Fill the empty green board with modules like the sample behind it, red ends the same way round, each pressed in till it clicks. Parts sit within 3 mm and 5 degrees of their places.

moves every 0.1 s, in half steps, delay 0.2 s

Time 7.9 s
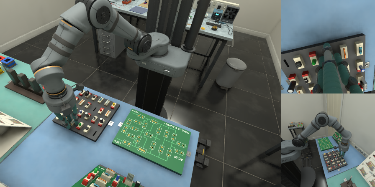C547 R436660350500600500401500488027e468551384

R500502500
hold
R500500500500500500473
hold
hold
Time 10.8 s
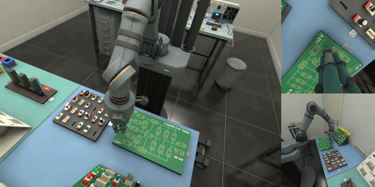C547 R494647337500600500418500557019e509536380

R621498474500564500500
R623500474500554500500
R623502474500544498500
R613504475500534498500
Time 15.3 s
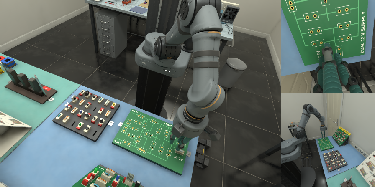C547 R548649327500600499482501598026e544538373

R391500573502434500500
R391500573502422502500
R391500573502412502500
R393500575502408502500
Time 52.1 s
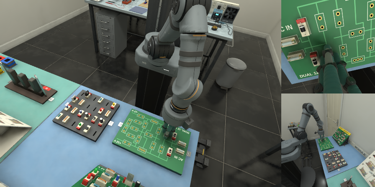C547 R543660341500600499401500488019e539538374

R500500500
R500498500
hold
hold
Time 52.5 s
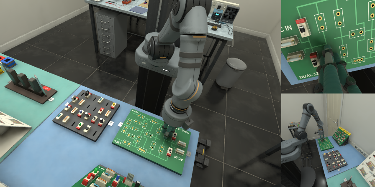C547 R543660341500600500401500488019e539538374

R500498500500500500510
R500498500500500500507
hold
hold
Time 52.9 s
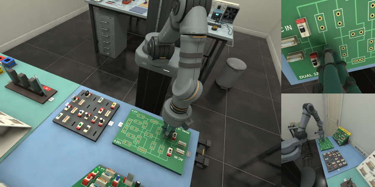C547 R543660341500600500401500488020e539538374

R500490500
R500470500
R498452500
R496442500
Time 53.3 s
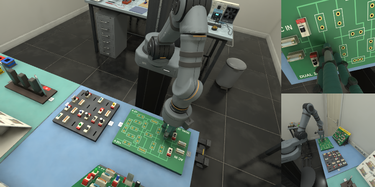C547 R543659341500600500401500488026e539537375

R478448503
R448468508
R417486514
R393494519502500500500
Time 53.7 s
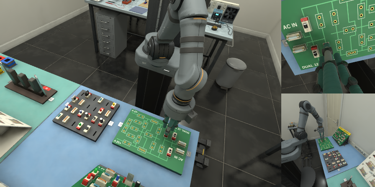C547 R542648341500600499401500488026e536532383

R383498520
R381500520
R381502520
R379500520
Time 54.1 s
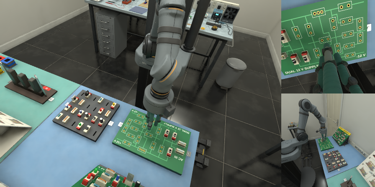C547 R521646345500600500401500488026e523531387

R379500520
R379500520
R381500520
R387500517
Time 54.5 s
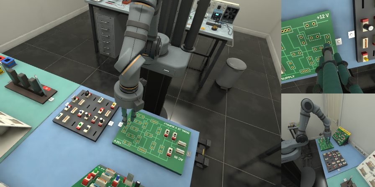C547 R495646349501600500401501488026e508531389

R399504515
R413508514
R430514511
R448520508
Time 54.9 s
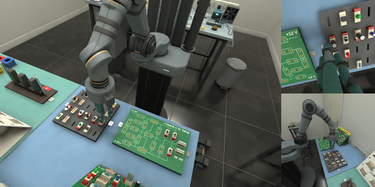C547 R471646353501600500401501488026e493534391

R470518503
R488508501
R498500500
hold
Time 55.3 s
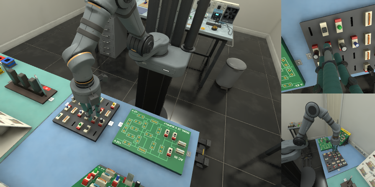C547 R459650355501600500401501488026e485537390

hold
R500516498
R500532498
R500542500
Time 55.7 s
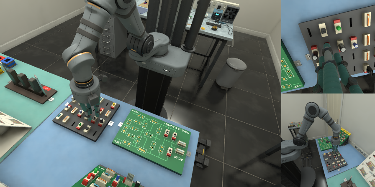C547 R459650355500600500401500488026e485537391

R500542500
R500532500
R500520500
hold
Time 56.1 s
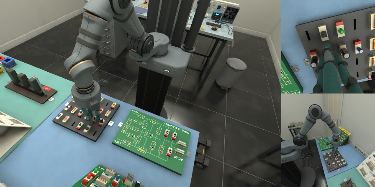C547 R459658355500600500401500488026e483540387

R500502500
hold
R500500500500500500474
hold
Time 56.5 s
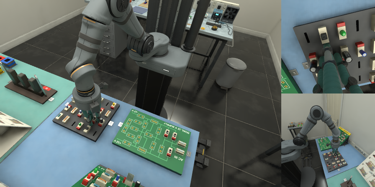C547 R459660355500600500401500488026e482541385

hold
hold
hold
hold
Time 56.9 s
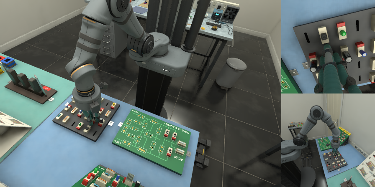C547 R459660355500600500401500488020e482541385

hold
hold
hold
hold
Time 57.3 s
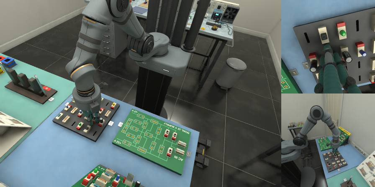C547 R459660355500600500401500488019e482541385

R500482500
R500460500
R500440500
R504434498
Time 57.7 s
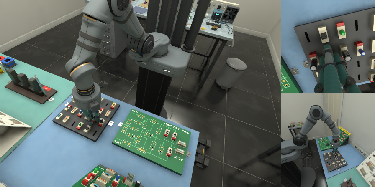C547 R459658355500600500401500488019e482541386

R525446489
R553464479
R586480464
R610492455
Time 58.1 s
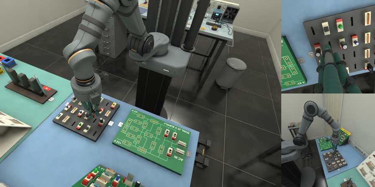C547 R462646354500600500401500488019e487535392

R620498450
R622500448
R624500448
R624500448
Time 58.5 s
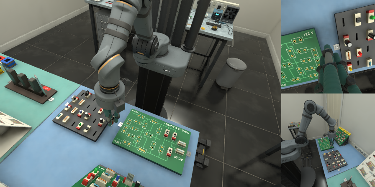C547 R485644344499600500401499488019e501534388

R624500448
R622502450
R616508452
R606518455
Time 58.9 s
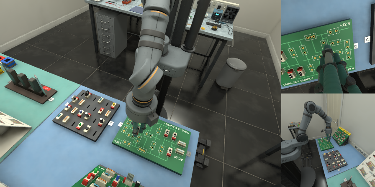C547 R512644333499600501401499489019e516535380

R584532464
R561546475
R533548486
R514540493
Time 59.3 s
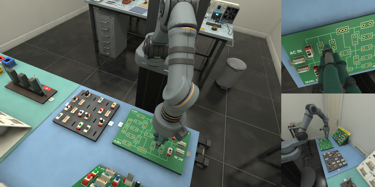C547 R532649324499600501401499488019e530539372

R502522498
hold
hold
hold
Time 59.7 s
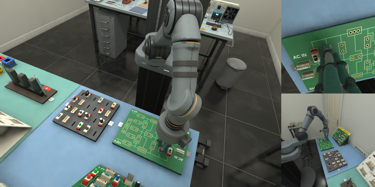C547 R535656322500600500401500488019e533543367

hold
R498504500
R498508500
R500512500
R500514500
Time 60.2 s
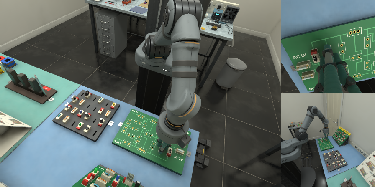C547 R535657322500600500401500488019e533543367

R500518500
R500522500
R500526500
R500528500
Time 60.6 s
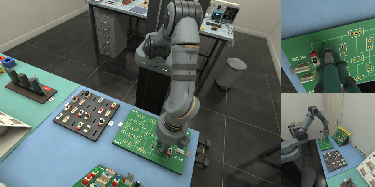C547 R535659322500600500401500488019e533545365

R500528500
hold
R500512500
R500500500
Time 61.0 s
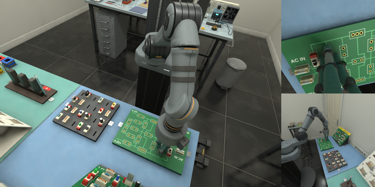C547 R535660322500600500401500488019e533546364

R500498500
hold
hold
R500496500500500500510
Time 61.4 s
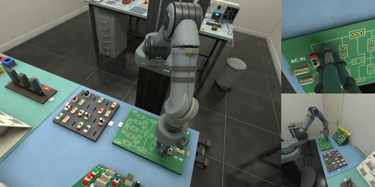C547 R535660322500600500401500488019e533545365

R500496500500500500507
hold
hold
R500492500
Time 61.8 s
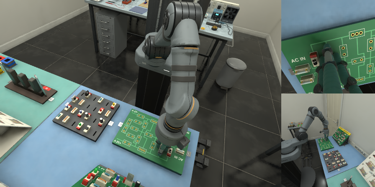C547 R535660322500600499401500488026e533545365

R500472500
R498454502
R492444504
R475452511
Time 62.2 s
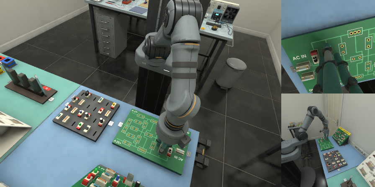C547 R535656322500600499401500488026e533544366

R447470521
R420486534
R400496541
R390500545
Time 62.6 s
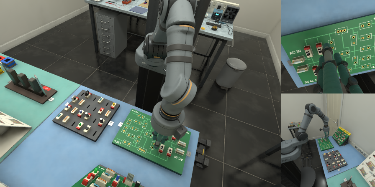C547 R527647326500600499401500488026e529539373

R386500547
R388500547
R388500547
R390500545
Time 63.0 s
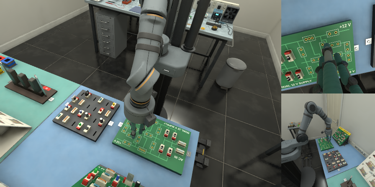C547 R504647336500600499401500488026e515535380

R394500545
R404502541
R418506534
R435512527
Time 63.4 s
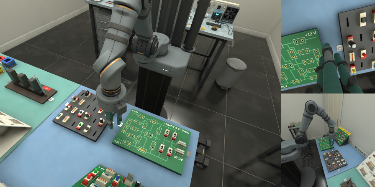C547 R481647346500600499401500488026e501534386

R453516520
R471516513
hold
hold
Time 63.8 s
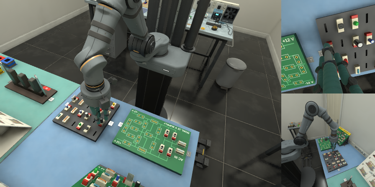C547 R468649351500600500401500488026e491536389

hold
R500500500500498500500
R500502500
R498516498
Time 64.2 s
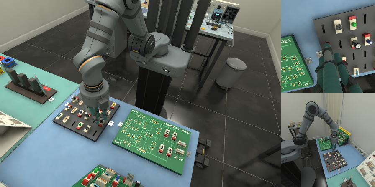C547 R468650351500600500401500488026e490536389

R500530498
R500540498500502500500
R500542500
R498532500
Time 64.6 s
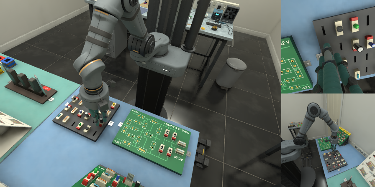C547 R467654351500600500401500488026e489538387

R500520500
R500508500
hold
hold
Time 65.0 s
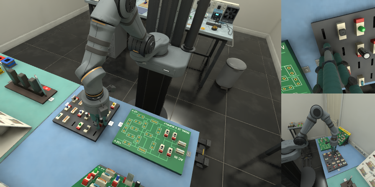C547 R467661351500600500401500488026e487541383

R500500500500500500474
hold
hold
hold
hold
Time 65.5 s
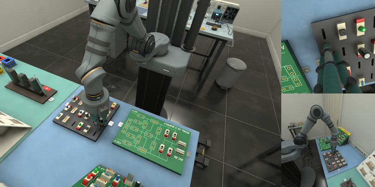C547 R467661351500600500401500488021e487541383

hold
hold
hold
hold
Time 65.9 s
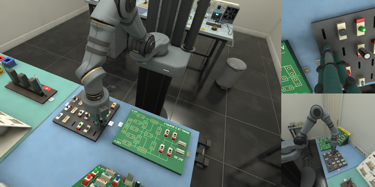C547 R467661351500600500401500488019e487541383

hold
R500482500
R502466500
R516456495
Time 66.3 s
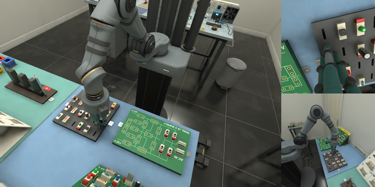C547 R467661351500600500401500488019e487541383

R535458486
R563470473
R588486462
R606496455
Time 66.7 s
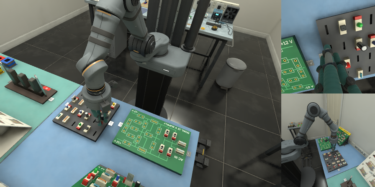C547 R471652350500600499401500488019e492537386

R614498453
R618500452
R616500452
R610502455
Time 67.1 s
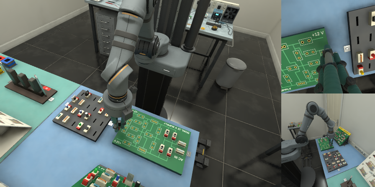C547 R492650341500600500401500488019e505536382

R600504459
R584510464
R567518471
R545524480
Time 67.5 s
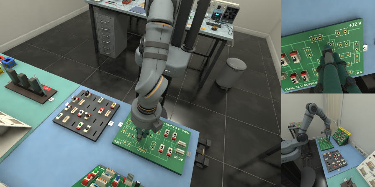C547 R515651331500600500401500488019e520538375

R527526489
R512516495
hold
hold
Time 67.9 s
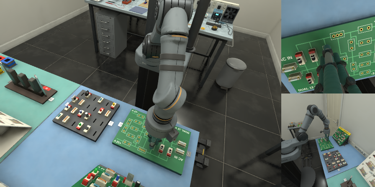C547 R526655326500600500401500488019e526541369

hold
R500504500
R500508500
R500512500
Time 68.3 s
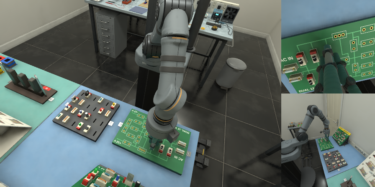C547 R527656326500600500401500488019e527541369

R500514500
R500518500
R500522500
R500526500
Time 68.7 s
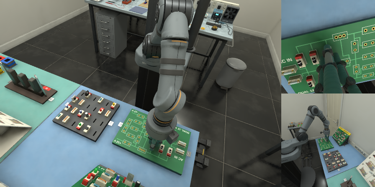C547 R527658326500600500401500488019e527543368

R500528500
R500530500
hold
R500512500
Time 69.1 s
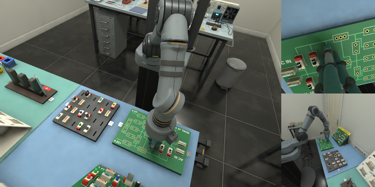C547 R527660326500600499401500488019e527544367

R500500500
R500498500
hold
hold
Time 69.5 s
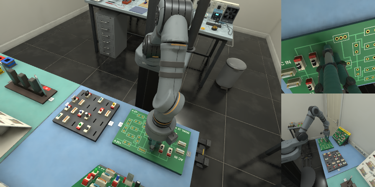C547 R527660326500600499401500488019e527543367

R500498500502500500510
R500498500502500500507
hold
R500500502500500500500
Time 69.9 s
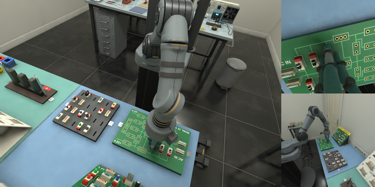C547 R527660326500600500401500488019e527543367

R500490500
R500470500
R500450500
R500438500
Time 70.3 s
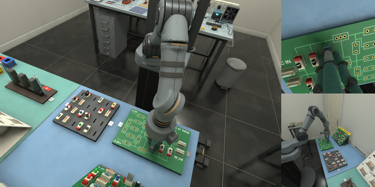C547 R527659326500600500401500488026e527543367

R486444507
R461462518
R429480529
R404492539
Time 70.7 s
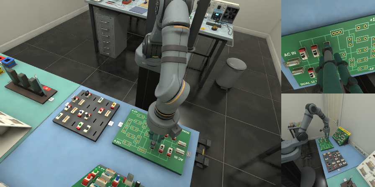C547 R526648327500600499401500488026e526538374

R392498543
R386500547
R388500547
R388500547
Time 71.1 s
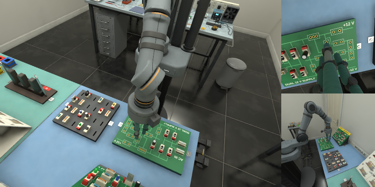C547 R507645334500600499401500488026e515535381

R388500545
R386500547
R388500547
R394502543
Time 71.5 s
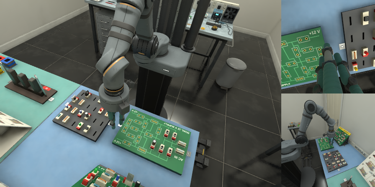C547 R483645345500600500401500488026e501534387

R406506538
R420512534
R437518527
R455524518
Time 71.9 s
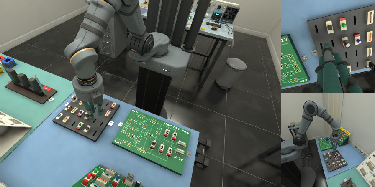C547 R461645354501600500401501488026e487535392

R474522509
R490512502
hold
hold
